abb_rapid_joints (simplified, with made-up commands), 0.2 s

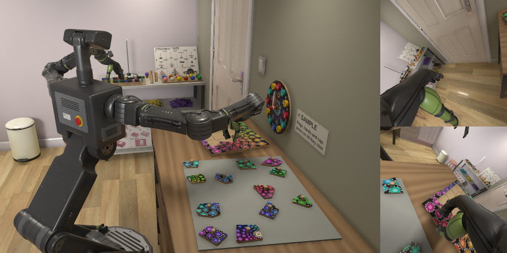R joints 82 84 -76 73 124 -92 -84, 390 -506 100, -1 0 -100, 26 97 0, 25, tips 15 27 124, 24 67 125, 7 67 125, -10 40 66, -22 39 59. L joints 89 67 -52 126 79 -99 53, 410 267 236, 0 0 -100, -100 0 0, 96, tips 15 12 123, 21 -106 124, 4 -106 125, -13 -107 122, -28 -104 102. Torso joints 365. Base. Camera -814 -1163 748, 74 54 -40, 59 -80 0
T_ROB_R: MoveAbsJ [82.0,83.8,-76.1,72.7,124.3,-92.3,-83.8], v10, fine, tool0;
T_ROB_R: g_MoveTo 25.2;
T_ROB_R: Set_thumb [15.0,26.9,124.1];
T_ROB_R: Set_index [23.8,67.1,125.0];
T_ROB_R: Set_middle [6.6,67.1,125.1];
T_ROB_R: Set_ring [-9.5,40.3,65.6];
T_ROB_R: Set_little [-21.5,39.3,59.1];
T_ROB_L: MoveAbsJ [88.7,66.7,-52.3,125.9,79.3,-99.4,53.4], v10, fine, tool0;
T_ROB_L: g_MoveTo 96.0;
T_ROB_L: Set_thumb [15.1,12.0,123.1];
T_ROB_L: Set_index [21.1,-105.7,124.2];
T_ROB_L: Set_middle [4.0,-106.2,125.3];
T_ROB_L: Set_ring [-12.5,-106.9,121.5];
T_ROB_L: Set_little [-28.1,-104.4,102.2];
Set_torso [365.3];
Set_base [0.0,0.0,0.0];

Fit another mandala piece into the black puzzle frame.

T_ROB_R: MoveAbsJ [82.2,82.8,-76.0,72.7,123.8,-92.1,-82.8], v400, fine, tool0;
T_ROB_R: g_MoveTo 25.0;
T_ROB_R: Set_thumb [15.2,26.8,124.2];
T_ROB_R: Set_middle [6.6,67.5,125.0];
T_ROB_R: Set_ring [-9.6,39.9,64.8];
T_ROB_R: Set_little [-21.4,39.3,59.1];
T_ROB_L: MoveAbsJ [87.8,67.3,-52.6,124.7,78.9,-98.2,51.9], v300, fine, tool0;
Set_base [-24.5,-21.2,-3.0];
